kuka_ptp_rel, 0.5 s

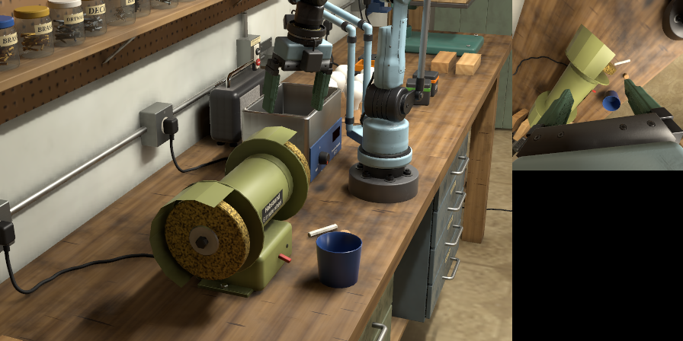R joints -34 -4 80 -10 87 -60, 300 161 294, 13 -11 -99, -99 -9 -12, 94. Camera 895 1467 747, -34 -86 -38, -93 38 -2

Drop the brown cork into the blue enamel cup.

PTP_REL {A1 0.05, A2 -3.24, A3 1.62, A4 3.10, A5 -1.71, A6 14.35}
GRIP(56.0)
